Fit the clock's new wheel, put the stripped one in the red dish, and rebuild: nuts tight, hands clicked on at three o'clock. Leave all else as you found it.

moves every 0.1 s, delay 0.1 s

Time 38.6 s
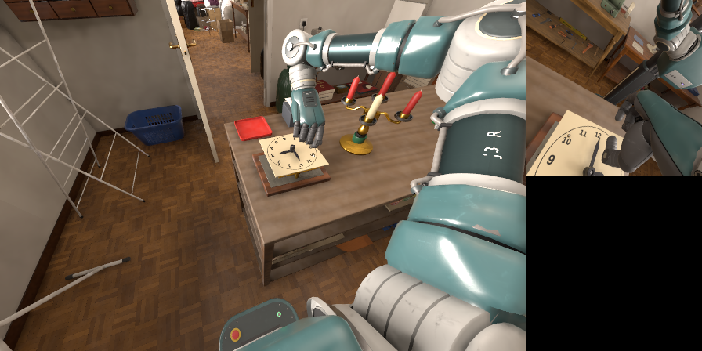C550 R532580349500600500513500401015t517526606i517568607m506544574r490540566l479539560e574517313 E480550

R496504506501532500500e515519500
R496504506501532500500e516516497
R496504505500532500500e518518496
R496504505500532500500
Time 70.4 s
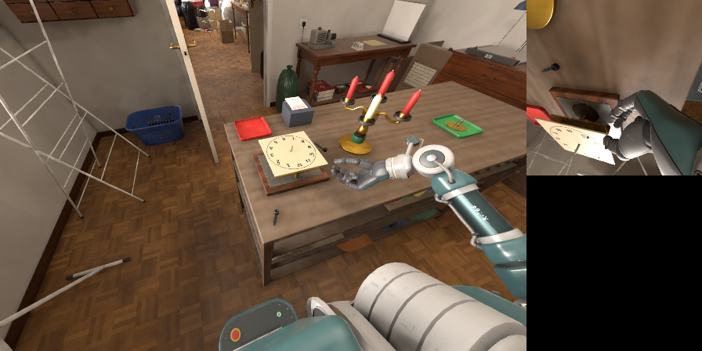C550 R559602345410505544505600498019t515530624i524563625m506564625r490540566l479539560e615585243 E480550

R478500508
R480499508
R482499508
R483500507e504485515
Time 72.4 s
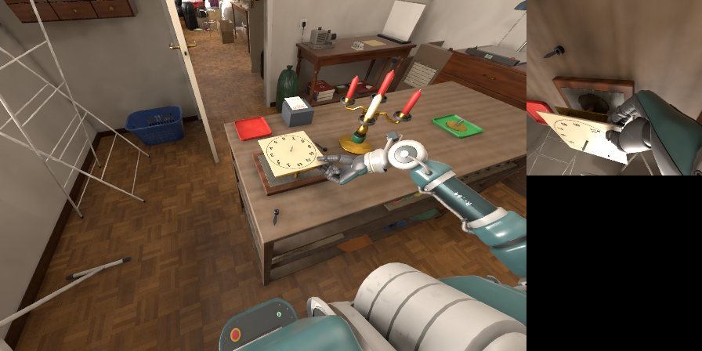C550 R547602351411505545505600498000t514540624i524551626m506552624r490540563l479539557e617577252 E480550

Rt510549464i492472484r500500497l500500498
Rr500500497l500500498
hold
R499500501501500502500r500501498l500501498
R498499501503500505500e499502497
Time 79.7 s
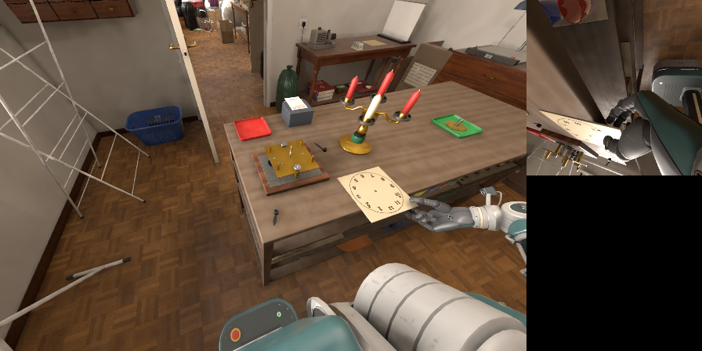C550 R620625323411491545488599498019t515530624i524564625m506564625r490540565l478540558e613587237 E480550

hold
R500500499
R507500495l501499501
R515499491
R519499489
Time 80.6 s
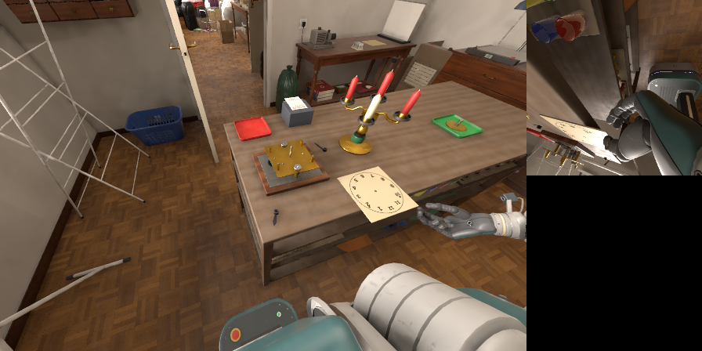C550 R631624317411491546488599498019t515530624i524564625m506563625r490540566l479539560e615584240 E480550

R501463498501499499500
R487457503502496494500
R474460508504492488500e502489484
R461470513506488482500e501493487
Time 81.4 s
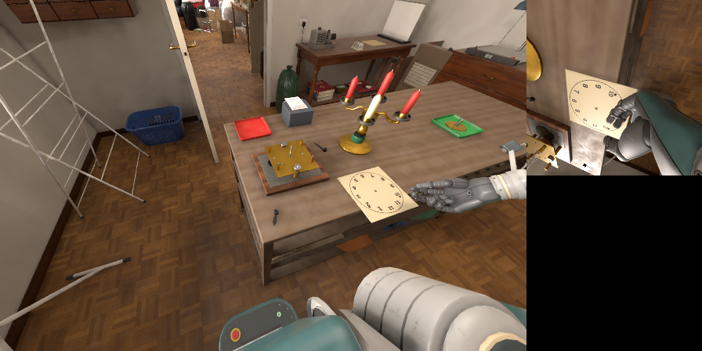C550 R610603323405523521526596513019t515530624i524564625m506563625r490540566l479539560e617575232 E480550

R444487518509482474500e505488513
R443487518509482475500e505487521
R443487518509483475500e505484528
R443487517508483474500e505481535
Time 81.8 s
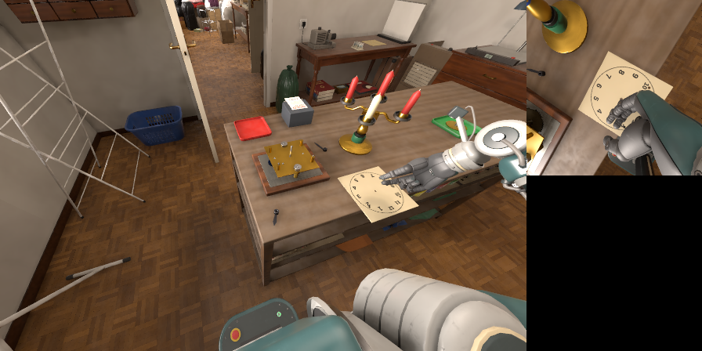C550 R587599330417556502554577535019t515530624i524564625m506563625r490540566l479539560e619570237 E480550

R443487516508482474500e503479544
R442487516509482475500e499478552
R442488516509482475500
R442489515508483475500
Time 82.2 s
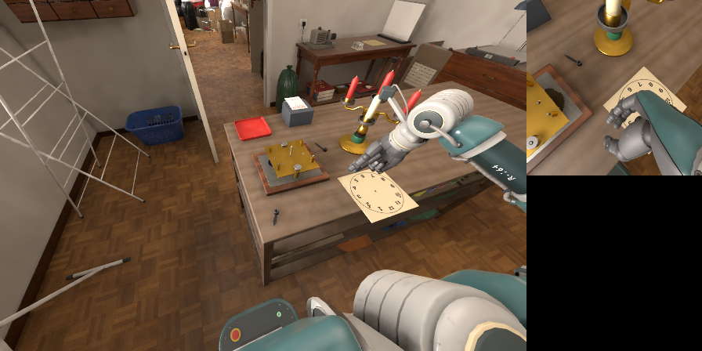C550 R564594337445584493566548558019t515530624i524564625m506563625r490540566l479539560e620561255 E480550

R442489515508483475500
R442489514509483475500
R444490513508483476500e461471568
R454492510507486480500e461475554
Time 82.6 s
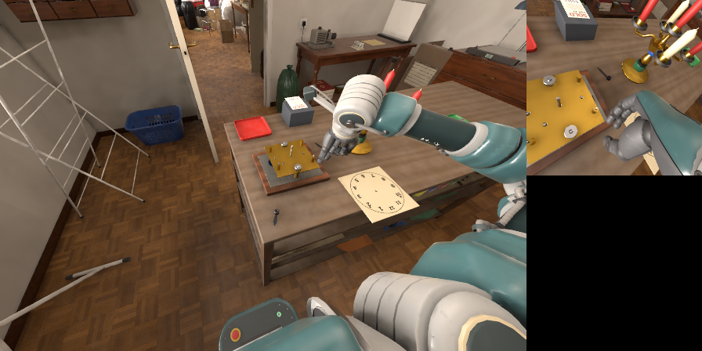C550 R539590345486599495558512580019t515530624i524564625m506563625r490540566l479539560e607546292 E480550

R467493507505490485500e469484537
R483496502503494492500
R494498500
hold
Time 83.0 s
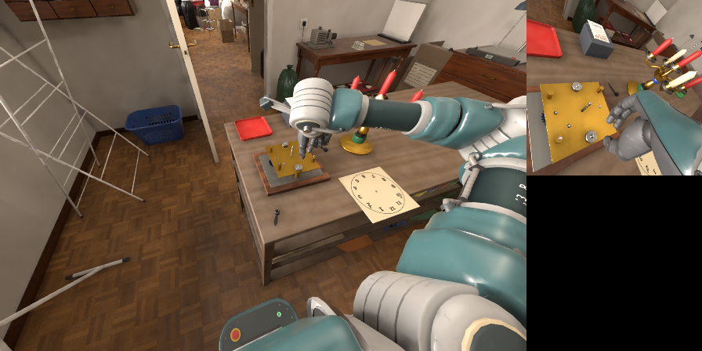C550 R531588347501600500551500586019t515530624i524564625m506563625r490540566l479539560e598542303 E480550

hold
R493501513500505500500t500497501i500503500m500504500
R488502529500510500500t500493501i500507500m500507500
R483502540500513500500t500494500
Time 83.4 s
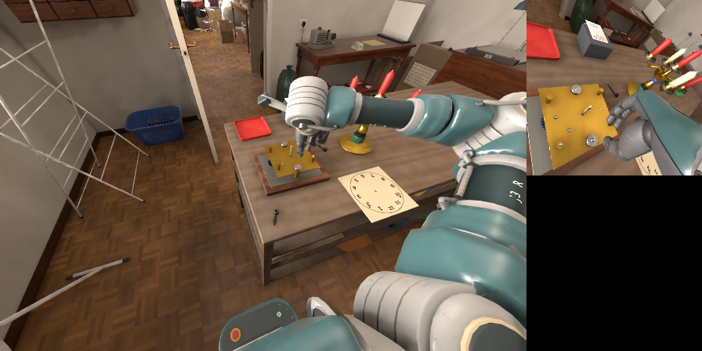C550 R529588351501600500555500584022t515528624i524565625m506565625r490540566l479539560e596541305 E480550

R482502544500514500500
R482503544500514500500
R484505541501514500500
R487508532501511500500e470500517
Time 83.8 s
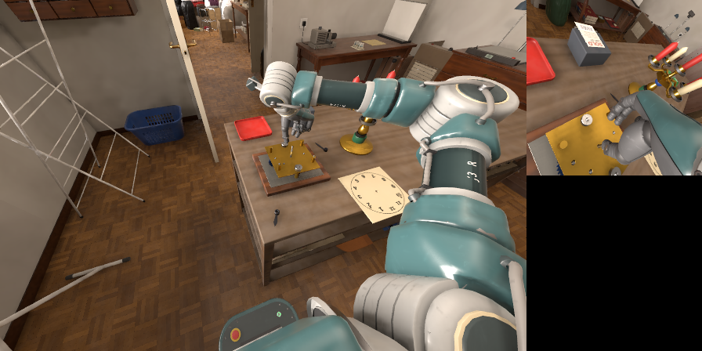C550 R522590372500600499572501569032t515523624i524570625m506570625r490540566l479539560e578540318 E480550

R491510521501508500500e479501511
R496507510
R499502502501502500500
hold
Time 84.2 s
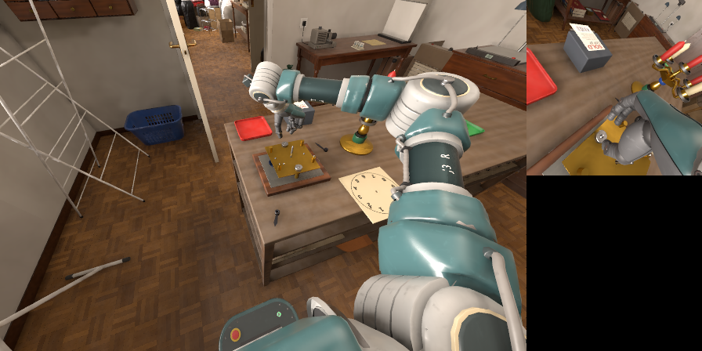C550 R520594378500600499577500563032t515523624i524571625m506570625r490540566l479539560e572540321 E480550

hold
hold
hold
R500510497
R501518496500503500500
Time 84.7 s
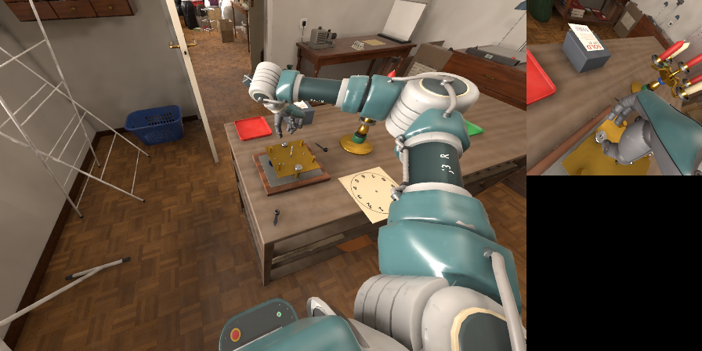C550 R520594378500600499577500563032t515523624i524571625m506570625r490540566l479539560e572540321 E480550

R501515497500520500500
R500505498500538499500e468489511
R498501498500548499500e457475511
R499497499500550499500e455472508
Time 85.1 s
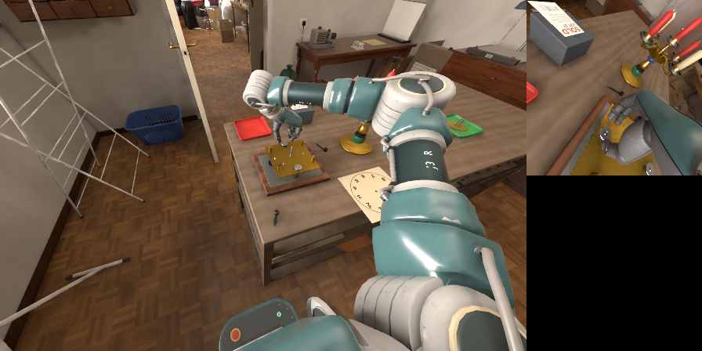C550 R520599377500600499598500522032t515523624i524571625m506570625r490540566l479539560e561537324 E480550

R500498499500550499500e460486506
R500498499501550499500e465498506
R500499499501550500500e471506506
R500499499500549500500e475510505
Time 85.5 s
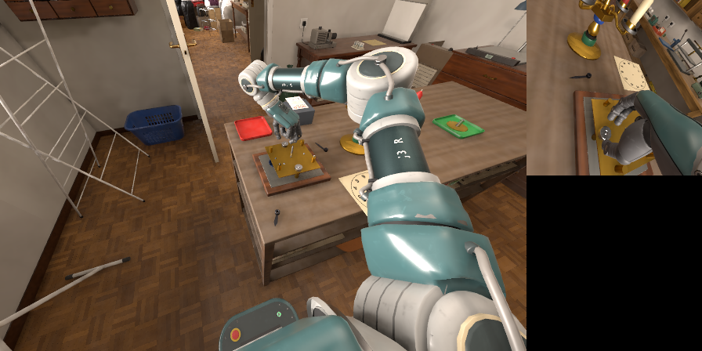C550 R520599377501600500587499451032t515523624i524571625m506570625r490540566l479539560e547534327 E480550

R500500498500549500500e476508505
R500501498500546499500e480505501
R499506498500529500500
R499512498500511500500
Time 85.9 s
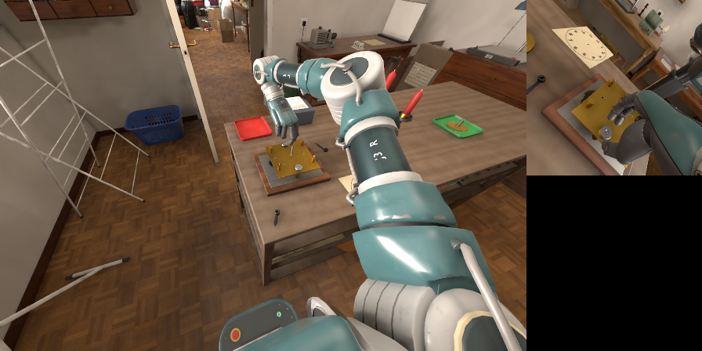C550 R520600377501600499543499410032t515523624i524571625m506570625r490540566l479539560e540536328 E480550

R500514497
R500510498
R499508498
R499506498
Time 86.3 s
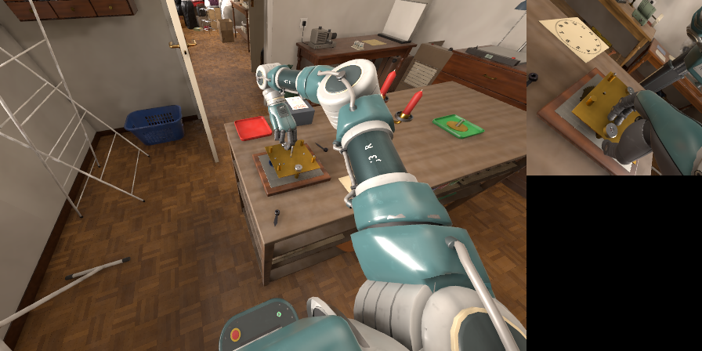C550 R520604377501600499542499409032t515523624i524570625m506570625r490540566l479539560e540539328 E480550

R499505498
Rm500501500
R499505499
Rm500502501
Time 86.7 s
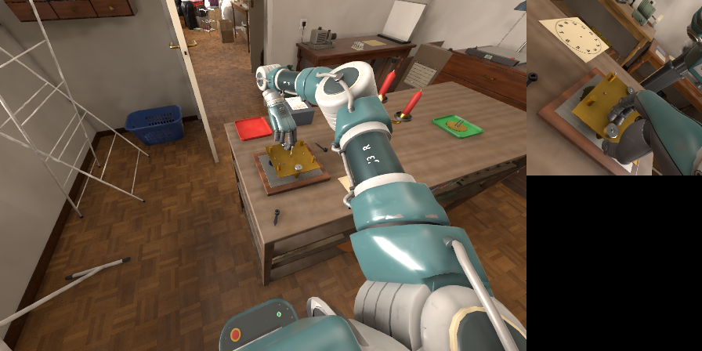C550 R521605378501600499542498409031t515523624i524570625m506570625r490540566l479539560e539540329 E480550

hold
R499503499m500502501
R499502499i499501501
R499500499
R499499498t500502500i500498500m500499500
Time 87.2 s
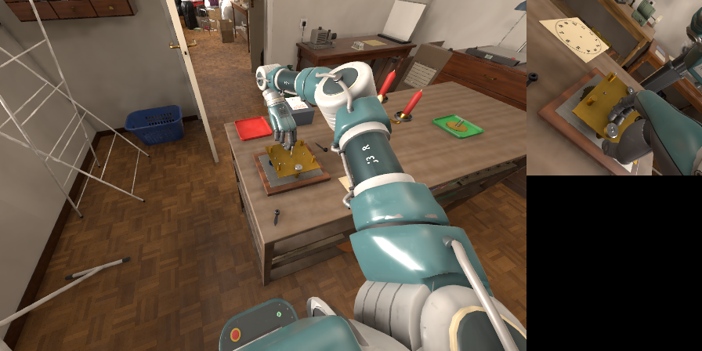C550 R521604378501600499542498409032t515523624i523570626m506571625r490540566l479539560e539539329 E480550

Rt500504500i500494500m500495500
hold
Rt500504500i500494500m500495500
Rt500503500i500494499m500495500
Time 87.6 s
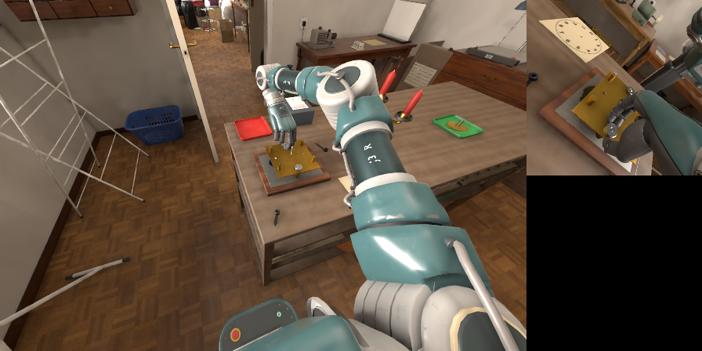C550 R520604377501600499542499409024t515527624i524566626m506566625r490540566l479539560e540539328 E480550

Rt500503501i500493500m500499500
Rt500503501i500499500
Rt500504500m500501500
Rt500504499i499495499m500496499
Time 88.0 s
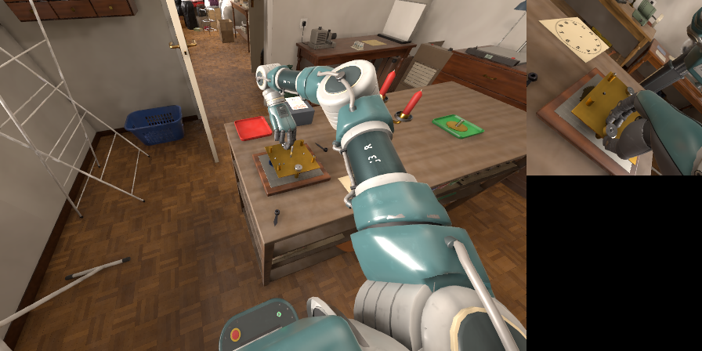C550 R520604377501600499542499409020t515530625i524563626m506566626r490540566l479539560e540539329 E480550

Rt501509497i499491498m500492498r500500498l500500498
Rt502515495i498488496m499489496r500500497
Rt502516494l501500497
Rr500500497
Rm500492497r500500497l501501497
Rt501515495r500500497
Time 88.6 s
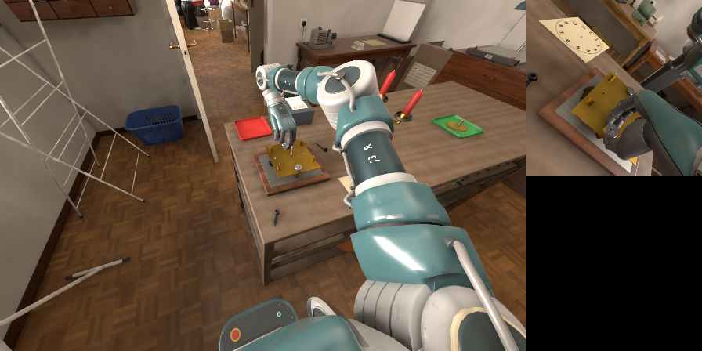C550 R520604377501600499542499409016t515531624i524562626m505564625r490540563l479539557e540539329 E480550

Rr500500497l500500498
Rr500500497l500500498
hold
hold
R499499499501498501500r499501499l500501499
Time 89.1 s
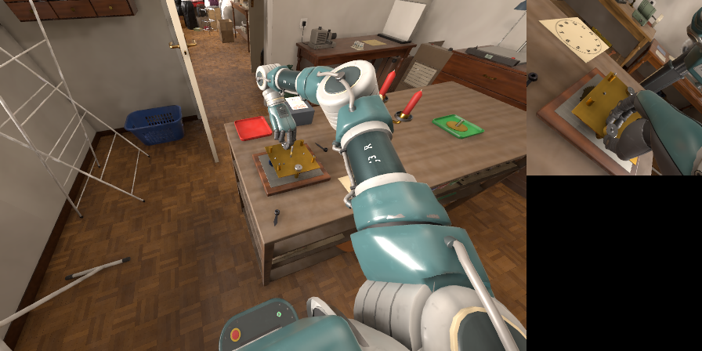C550 R520604377501600499542499409016t515531624i524562626m506564625r491540558l479540553e540539329 E480550

R499499499500490501500
R499499499500481500500
R499499499500477500500r500501499l500501499
R499499499501476500500
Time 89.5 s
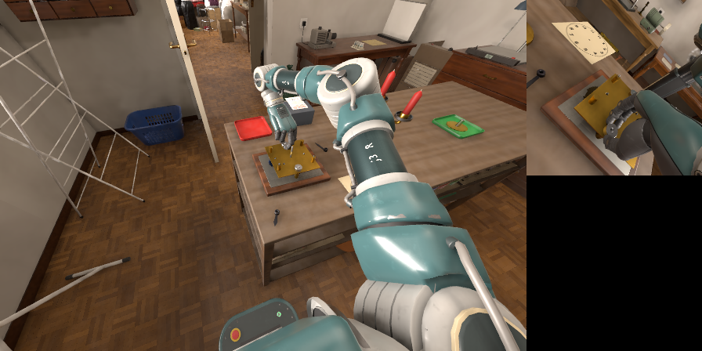C550 R520604377501600499554499416017t515531624i524562626m506564625r490541557l479541552e540538328 E480550

R499499499501476501500
R499499499500475500500t500515496r500501499
R499499499500475500500
R499499499500477500500t500513496i499491497m500493497r500502499
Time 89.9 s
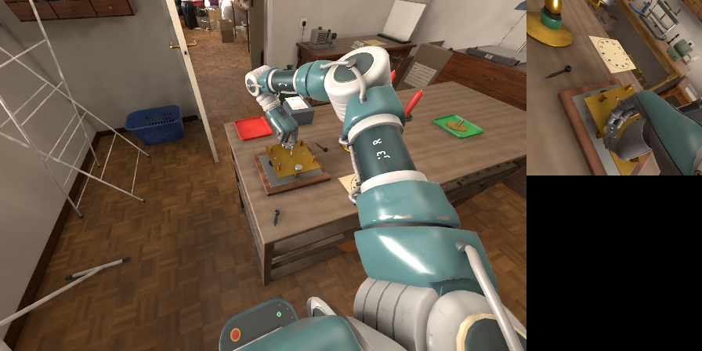C550 R520604377501600499582499443017t515531624i524562625m506564625r490542556l478541551e543532327 E480550

R499499499500486500500t500514495i499490497m500492497
R499499499500495500500t500513496i499491497m500493497
Rt500511497i499492498m500494498
hold
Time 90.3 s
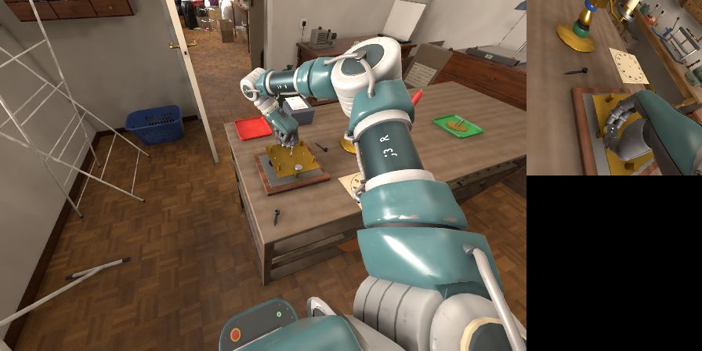C550 R520604377501600499591499458017t514531624i524561625m506564625r490543556l478541551e544531326 E480550

Rt501513496i498491498m500492497
R499499498t501515495i498491497
R499499498500497500500t501514496
R499498498500479501500t501513496i498492497m500493497
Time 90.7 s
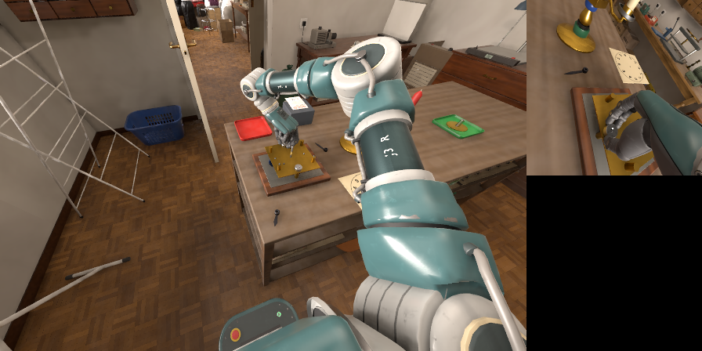C550 R520604377501600499591499458017t514531624i524561626m506564625r490543556l478541551e544530326 E480550

R500498498500460501500t501509498i499494498m500495498
R499498498500451501500e529489492
R499498498500450500500t501511497i499493498m500494498e537498492
R499499498500451500500t500513496e543508492
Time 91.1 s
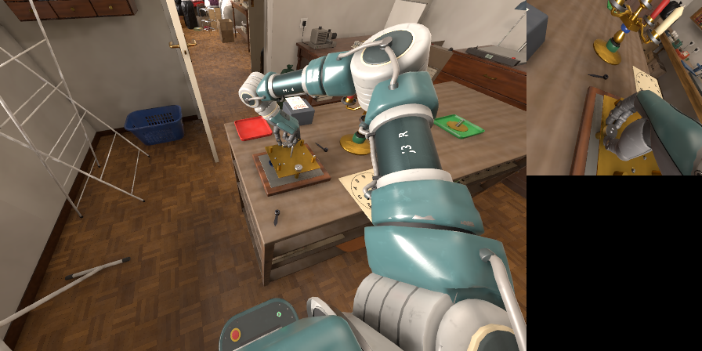C550 R520604377500600499600500504017t515530624i524561626m506563625r490543556l478541551e552526324 E480550

R499498498501451501500t500514496i498492498e546510489
R499498498500451501500e548514486
R499498498500450501500m500494497
R500498499500450500500m500493497
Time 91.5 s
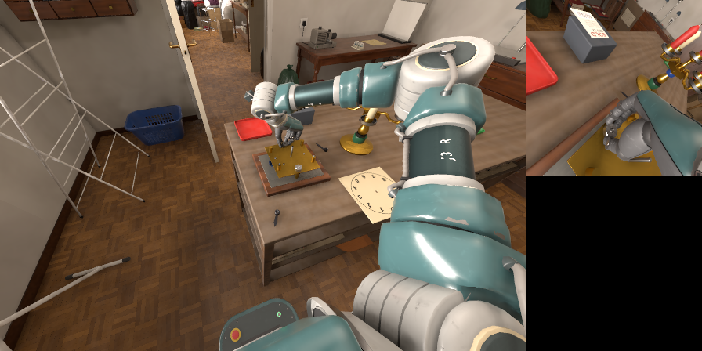C550 R520604377501600499572500569017t514530624i524561626m506564626r490543556l478541551e570530319 E480550

R500497499500449501500
R500497499500450501500
R500497499501452501500
R499497499501457501500
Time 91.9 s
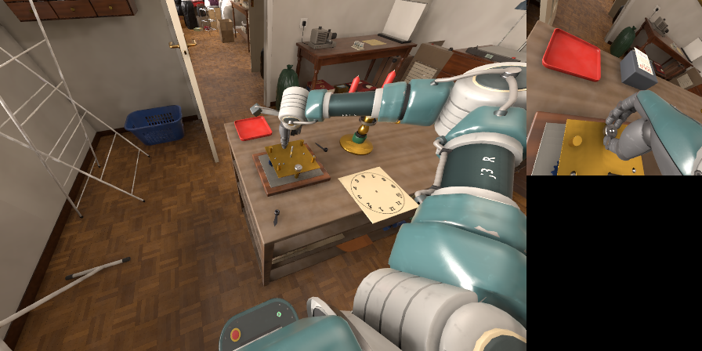C550 R520604377501600499498501600017t514530624i524561626m506563625r490543556l478541551e590536308 E480550

R500497499500465501500t501510497i499494498m500495498
R500498500500480501500t500504499i500498499m500498499
R499498500500493501500t500499500i500501500m500501500
R499498499t499499500i500502500m500502500
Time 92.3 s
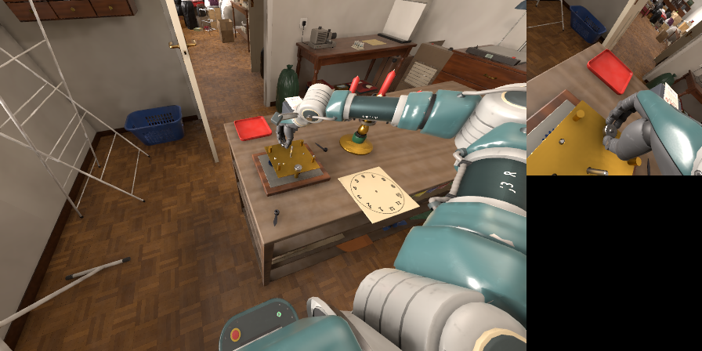C550 R520604377501600500458501591019t515529625i524561626m506563625r490543556l478541551e594538305 E480550

Rt500499500i500502500m500503500
Rt500499500i500503500m500503500
Rt500495500i500507500m500505500r500499501l500499501
Rt500494500i500508500r500499502l500499504
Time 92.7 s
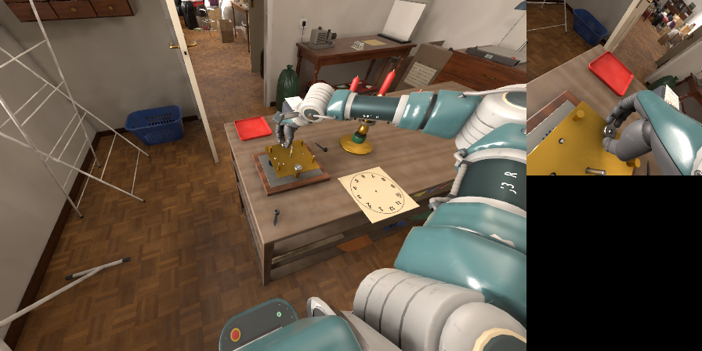C550 R520604377500600500458501591023t515527625i524564626m506566625r490543556l478541551e595538305 E480550

Rt500496500i500505500m500503500r500498506l500499503
Rt500499500r500499504l501499506
Rr500499507
Rr500499505l501499504
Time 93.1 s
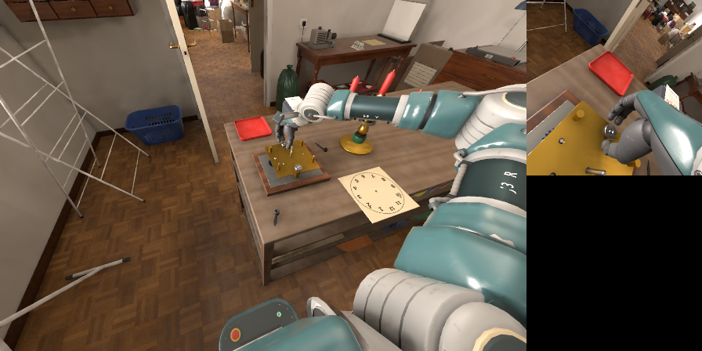C550 R520604377500600499458501591033t515522625i524571626m506570625r490541561l478540557e595538305 E480550

R499498499500503500500r500499503
R499497499500518499500r500500502e496504505
R499497498500534499500e489505511
R499498498500545499500
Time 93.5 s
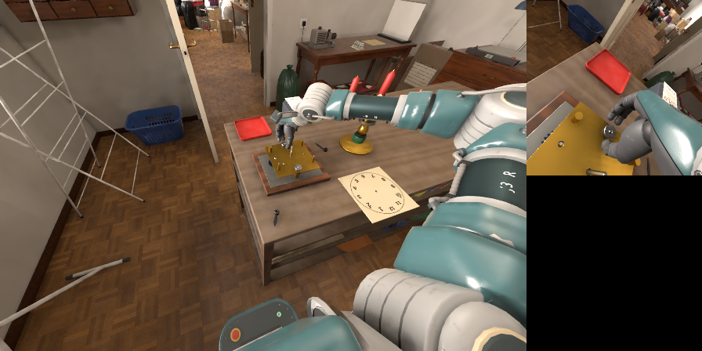C550 R520604377501600499467501594033t515522625i524571626m506571625r490540565l479539559e594539306 E480550

R500498499501551499500
R499499500501554499500
R499500500501554499500
R500500499500554499500e455492523
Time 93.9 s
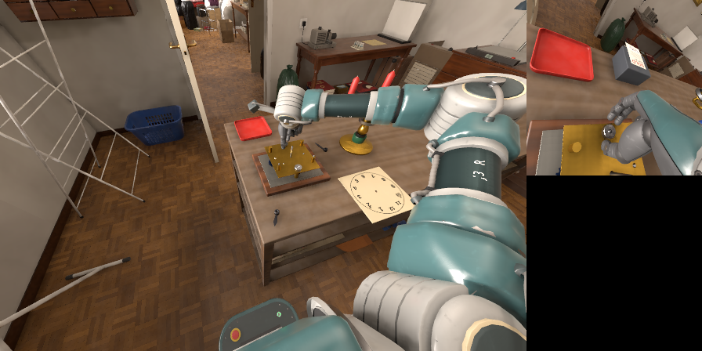C550 R520603377500600499546500589033t515522625i524571626m506571625r490541566l479539559e578537317 E480550

R500500498500554499500
R500499499500554499500
R500500498499554499500e457502515
R500500498499554499500e458500512
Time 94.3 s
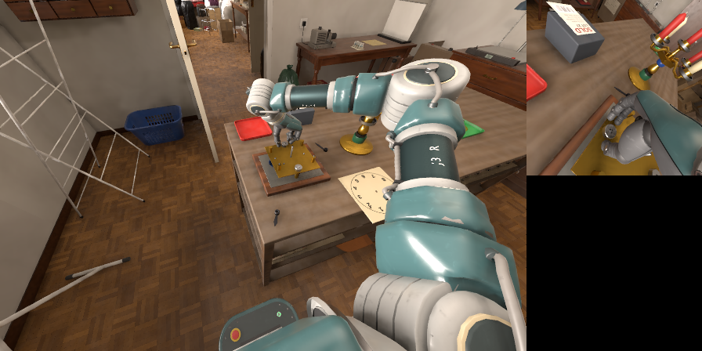C550 R520603377500600500595500531033t515522625i524571626m506571625r490541566l479539559e561536325 E480550

R499499499500554499500e462503509
R500501499500554499500e465505507
R500502499500554499500t500502500i500498500m500499500
R500501499501553499500t500506500i500493500m500495500e477514505
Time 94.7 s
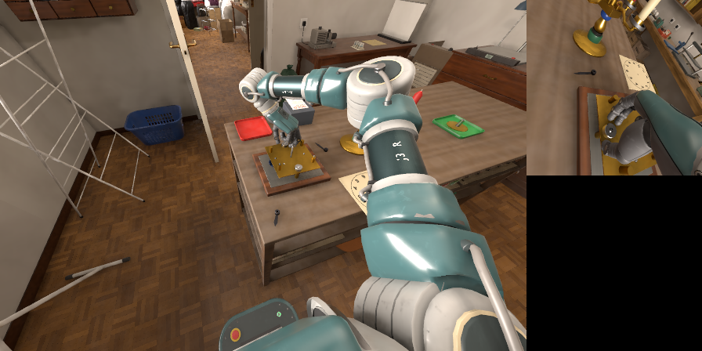C550 R520604377501600499589499454033t515523625i524571626m506571625r490541566l479539559e547538328 E480550

R500502498501553499500t500506500e481511503
R500500498501540500500t500506500i500493500m500495500
R499499498500518500500t500505500i500493500m500495500
Rt500505500i499498500m500495500
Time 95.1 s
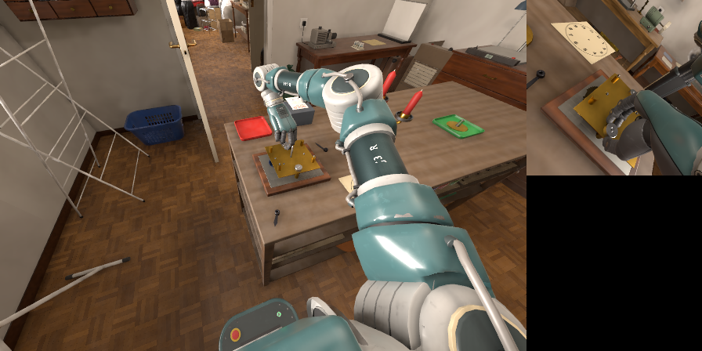C550 R520604377501600500543499410020t515529625i524563626m506565626r490541566l479539559e542541328 E480550

R499500499500500500500t501504499i499497499m500498499
R499500499t501509497i499494498m500497498r500500498l500500499
Rt502514495i499491497m500494497r500500497l500500497
R499500498t502514495i498491497m500493497l501500497
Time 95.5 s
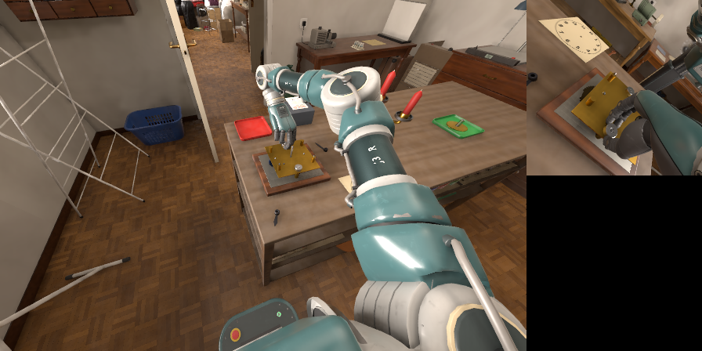C550 R520604377501600499542499409018t515530625i524563626m506565626r490541566l479539559e542541329 E480550

R498500498t501514496i498490497m500492497r500500497
R498499498500488501500r500500497l501501497
R498498498500470501500
R498498498500458500500r499500497l500500498e504483496
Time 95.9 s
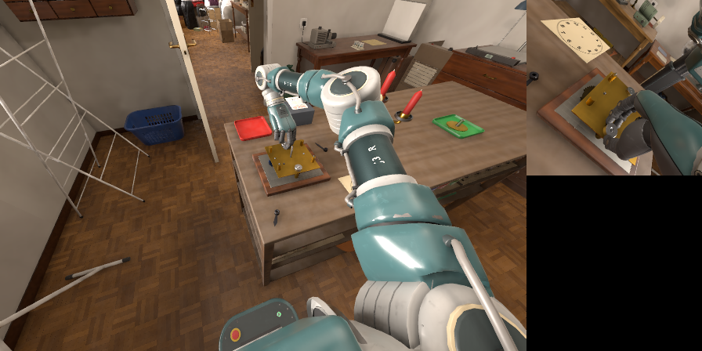C550 R520604377501600499547499412017t515531624i524562626m507564625r491540562l480539556e542541329 E480550

R498498498500455500500r499500497l500500498
R499498498500453501500
R499498498500450501500r500501497l500501498
R499499498500448500500e522481492
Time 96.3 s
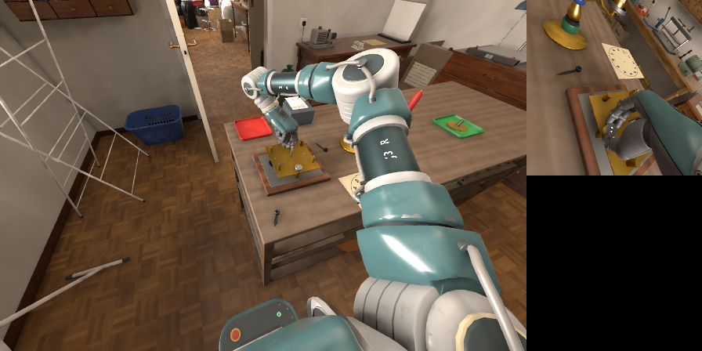C550 R520604377501600499590499456017t516531624i524562626m507564625r490540559l479540553e546533327 E480550

R498499498500448500500
R498499498500448501500r500501499l500501499e535493490
R498499498500449501500e542505490
R498499499500450501500e546511488
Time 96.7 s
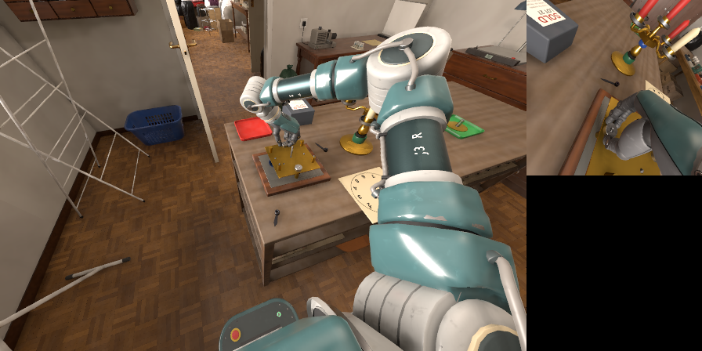C550 R520604377501600499592500538017t515531624i524562626m507564625r490542557l478541551e562528322 E480550

R498499499500450501500r500502499
R498499498500448501500e548515481
R498498498500447501500
R499498498500448501500
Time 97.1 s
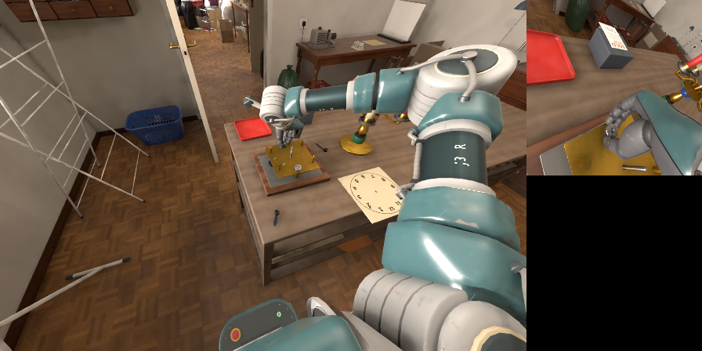C550 R520605377501600499551501586017t514531624i524561626m507564625r490543556l478541551e577532317 E480550

R499497498501450501500
R499497499501454501500
R498498499501460500500i499492498m499493498
R498498499501473500500t501507498i499496499m500497499
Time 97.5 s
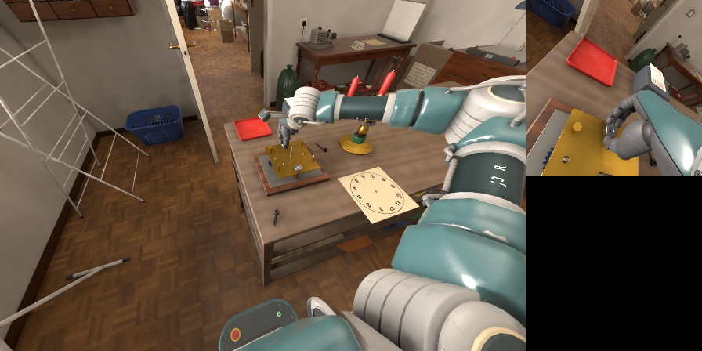C550 R520604377501600499481501598017t514530624i524561626m507564625r490543556l478541551e592537307 E480550

R499498499500488501500t500501500i500501500m500501500
Rt500500499i500502500m501502500
R499499499500500500500t500499500i500502500m500503500
Ri500503500m500503500
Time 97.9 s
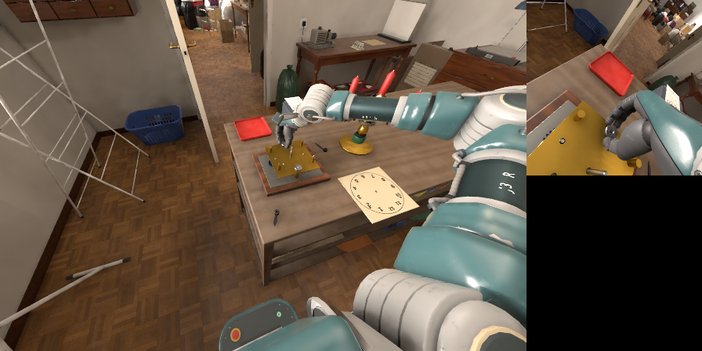C550 R519604377500600499457501590021t514528625i524562626m507565625r490543556l478541551e594539305 E480550

Rt500498500i500504500m500504500
Rt501495500i500509500m500506500r500499502l501498502
Rt501494499i500507499m500503500r500498506l500498505
Rt501497500r500498504l500499504
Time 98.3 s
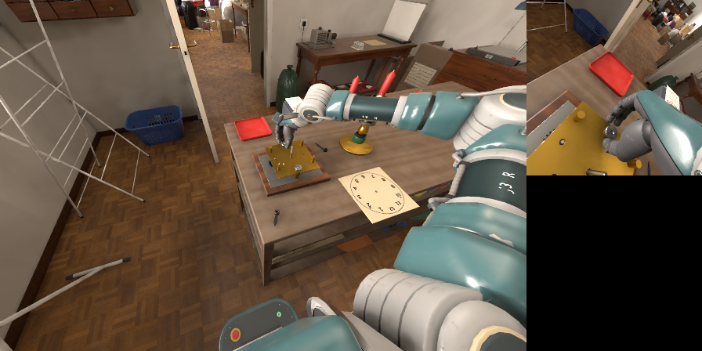C550 R519604377500600499458501591028t514525625i524567626m507569625r490543556l478541551e594539305 E480550

Rt501500500i500501500r500497504l500501504
Rt500501500r500498504l501500504
R499498498t500501500l501499504
R499497498500511500500e497503503
